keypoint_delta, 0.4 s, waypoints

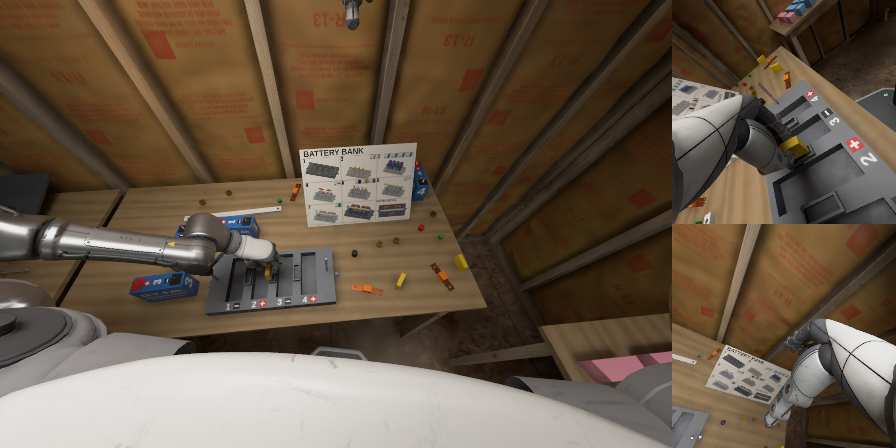R 20 82 434, 0 100 0, 9 0 100, 104, tips 9 -10 133, 25 112 135, 7 113 135, -11 113 131. L -213 664 289, 0 100 1, -100 0 -9, 9, tips 16 -37 134, 26 -61 135, 7 -63 135, -11 -47 60. Base. Head 5 55. Camera 759, 0 82 57, 100 0 0

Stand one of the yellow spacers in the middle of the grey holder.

R500500500 L500505501509500499492500497t502481493i498510496m499508497r500501500 B500500500 E501500
